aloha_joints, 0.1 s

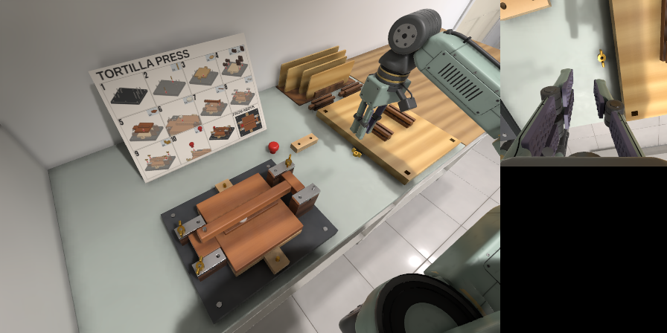R joints 78 108 -71 94 111 -107 18, 654 -223 1010, -1 1 -100, 8 -100 -1, 24. Torso joints 597. Base. Camera 261 218 1444, 60 -19 -78, -26 -96 3
[1.363, 1.890, -1.232, 1.647, 1.940, -1.871, 0.318, 0.20, 0.597, 0.000, 0.000, 0.000]

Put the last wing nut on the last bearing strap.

[1.387, 1.839, -1.295, 1.654, 1.869, -1.819, 0.101, 0.20, 0.597, 0.000, 0.000, 0.000]
